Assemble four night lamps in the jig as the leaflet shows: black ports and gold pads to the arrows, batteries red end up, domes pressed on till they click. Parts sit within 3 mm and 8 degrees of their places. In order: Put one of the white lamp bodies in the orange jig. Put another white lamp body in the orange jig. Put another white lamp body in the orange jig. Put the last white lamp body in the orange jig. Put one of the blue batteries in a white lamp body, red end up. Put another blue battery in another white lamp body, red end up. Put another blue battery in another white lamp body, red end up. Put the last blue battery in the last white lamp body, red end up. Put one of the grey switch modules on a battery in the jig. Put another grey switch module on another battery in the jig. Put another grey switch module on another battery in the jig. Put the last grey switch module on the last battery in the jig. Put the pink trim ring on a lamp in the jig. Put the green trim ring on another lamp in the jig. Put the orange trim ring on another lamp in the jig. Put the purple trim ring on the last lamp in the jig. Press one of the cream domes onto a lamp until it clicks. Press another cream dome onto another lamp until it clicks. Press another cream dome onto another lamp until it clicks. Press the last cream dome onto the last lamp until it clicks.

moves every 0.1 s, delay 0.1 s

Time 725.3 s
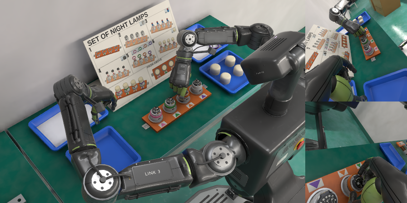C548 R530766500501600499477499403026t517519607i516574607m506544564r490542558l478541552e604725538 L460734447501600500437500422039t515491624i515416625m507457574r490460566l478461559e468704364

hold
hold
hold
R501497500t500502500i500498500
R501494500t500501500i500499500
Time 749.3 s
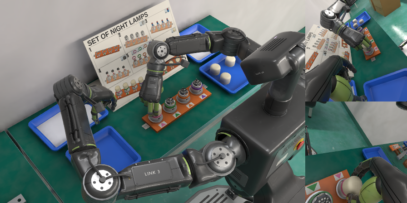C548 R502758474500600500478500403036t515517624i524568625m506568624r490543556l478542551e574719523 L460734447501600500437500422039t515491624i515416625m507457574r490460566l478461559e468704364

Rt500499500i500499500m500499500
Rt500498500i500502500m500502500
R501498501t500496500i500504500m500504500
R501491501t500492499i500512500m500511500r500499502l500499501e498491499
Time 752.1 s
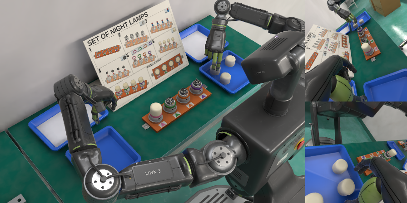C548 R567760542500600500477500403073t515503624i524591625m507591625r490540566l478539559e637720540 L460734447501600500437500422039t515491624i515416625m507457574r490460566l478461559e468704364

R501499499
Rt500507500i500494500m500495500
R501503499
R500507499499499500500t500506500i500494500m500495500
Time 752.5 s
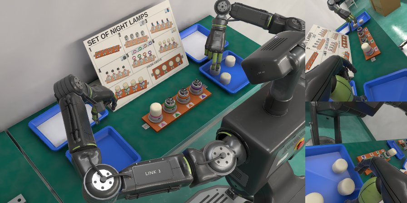C548 R567760542500600501477500403067t515506624i524588625m507588625r490540566l478539559e637720540 L460734447501600500437500422039t515491624i515416625m507457574r490460566l478461559e468704364

R500510499t500505500i500495500m500495500
R501512499t500505500i500495500m500495500
R501513499i500495500m500495500
R501512499t500504500i500495500m500495500
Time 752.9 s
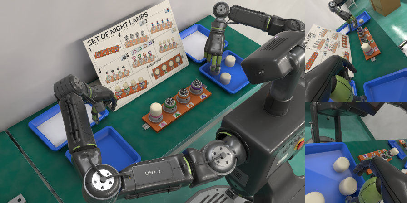C548 R567765542500600500478499403054t515513624i523581625m507582625r490540566l478539559e637722540 L460734447501600500437500422039t515491624i515416625m507457574r490460566l478461559e468704364

R501510499t500504500i500495500m500495500
R501506500t500504500i500495500m500495500
Rt500504500i500495500m500495500
Rt500504500i500495500m500496500
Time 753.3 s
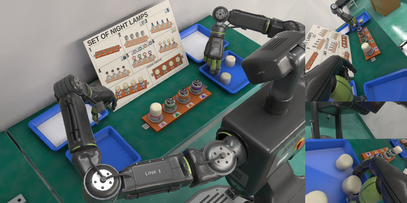C548 R567769542500600500478500403044t515517624i523575625m506576625r490540566l478539559e637724540 L460734447501600500437500422039t515491624i515416625m507457574r490460566l478461559e468704364

Ri500495500m500496500
Rt500499500i500501500m500496500
Ri500501500m500495500
R501498499t500507499i500496499m500498499
R501492499t501521496i499490498m500494498r500500497l501500498
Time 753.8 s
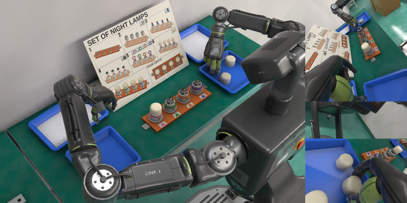C548 R567769542500600500478500403041t515516624i524573625m506571625r490540566l478539559e637724540 L460734447501600500437500422039t515491624i515416625m507457574r490460566l478461559e468704364

R500484499t502530493i499486497m499490496
R498473497t502522495i499489498m499491497r500500497l501501497
R494465493t502522495i498487498m500489497r500500497e494484502
R486466484500499499500i498487497l500500498e488485502
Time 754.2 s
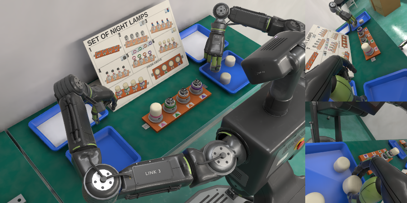C548 R566760541499600500478500403036t515520624i524572625m506572625r490540563l479540556e636720540 L460734447501600500437500422039t515491624i515416625m507457574r490460566l478461559e468704364

R477471474500498499500t502523494m500489496r500500497l500500498
R471480467500498500500t503524494i498487497r500500497l500500498
R468487464t503525494m499488496l500501498
R468492463500499500500t503526493i498486496r500501497l500501498e472495501
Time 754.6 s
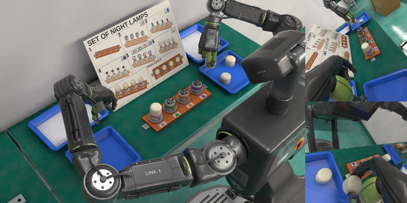C548 R555750530500600500480500402036t515520624i524571625m506571625r491540560l479540554e626717541 L460734447501600500437500422039t515491624i515416625m507457574r490460566l478461559e468704364

R467494462500498500500l500501498
R468495462500498501500t503528492i499485496m500488496
R468494463500498501500t503529492m500487496r499501499l500501499
R468495464t503531491i498484496r499501499e465497494
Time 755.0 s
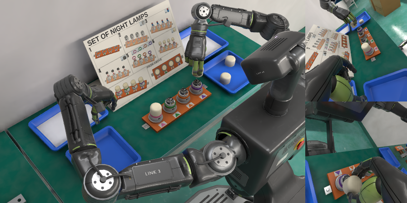C548 R541747514500600500482500402036t515520624i524571625m506571625r491541557l478541552e611715540 L460734447501600500437500422039t515491624i515416625m507457574r490460566l478461559e468704364

R468495464499499501500m500486495e463495491
R468496463499498501500r500501499e462496489
R469498463e463496487
R472501467500499501500
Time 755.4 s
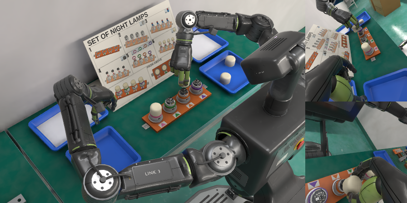C548 R526746498500600500485500401036t515520624i524571625m506571625r490542556l478542551e595713535 L460734447501600500437500422039t515491624i515416625m507457574r490460566l478461559e468704364

R476505472
R484507482
R492509490
R499506496
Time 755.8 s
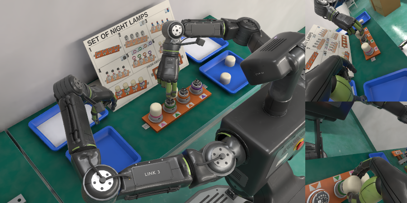C548 R516749487500600500486500401036t515520624i524571625m506571625r490543556l478542551e586714531 L460734447501600500437500422039t515491624i515416625m507457574r490460566l478461559e468704364

hold
hold
R501499500
hold
hold
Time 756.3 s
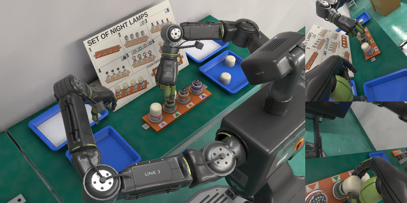C548 R516750487500600500486500401036t515520624i524571625m506571625r490543556l478542551e586715531 L460734447501600500437500422039t515491624i515416625m507457574r490460566l478461559e468704364

R502499501500499500500
hold
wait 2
R501501499500500499500
R501504499500500497500
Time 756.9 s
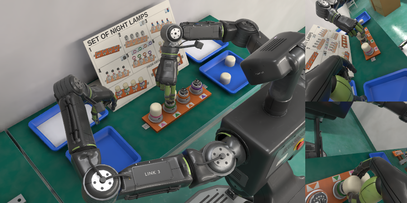C548 R516750487500600500486500401036t515520624i524571625m506571625r490543556l478542551e586715531 L460734447501600500437500422039t515491624i515416625m507457574r490460566l478461559e468704364

R501506499
R501507500
R501508500
R502508500
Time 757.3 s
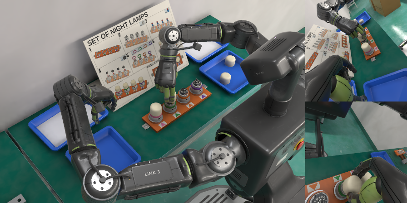C548 R516753487503600500486500401036t515520624i524571625m506571625r490543556l478542551e585717531 L460734447501600500437500422039t515491624i515416625m507457574r490460566l478461559e468704364

R502508500
R501507500
R501505500
R501503500e500498500
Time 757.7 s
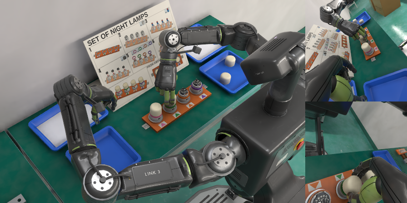C548 R516757487503600500486500401036t515520624i524571625m506571625r490543556l478542551e586719531 L460734447501600500437500422039t515491624i515416625m507457574r490460566l478461559e468704364

R501503500
R501505500
R502507500
R502509500
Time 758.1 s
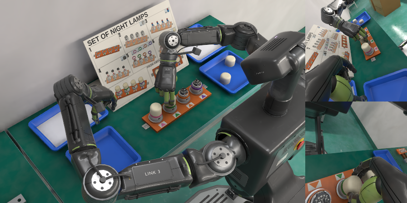C548 R516758487502600499486500401036t515520624i524571625m506570625r490543556l478542551e586718531 L460734447501600500437500422039t515491624i515416625m507457574r490460566l478461559e468704364

R501511500
R501512500
R502512501
R502513501
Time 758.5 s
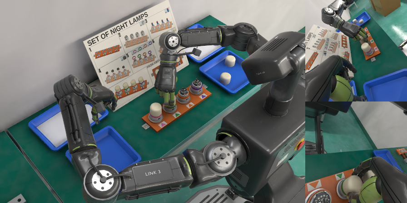C548 R516758487502600499486500401036t515520624i524570625m506570624r490543556l478542551e586719531 L460734447501600500437500422039t515491624i515416625m507457574r490460566l478461559e467704364

hold
R502511501500500499500
R502507501
R502504501
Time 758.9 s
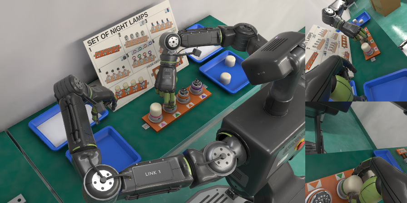C548 R516759487502600499486499401036t515520624i524570625m506570624r490543556l478542551e586719531 L460734447501600500437500422039t515491624i515416625m507457574r490460566l478461559e467704364

R502501501
R502498500
hold
R502499500
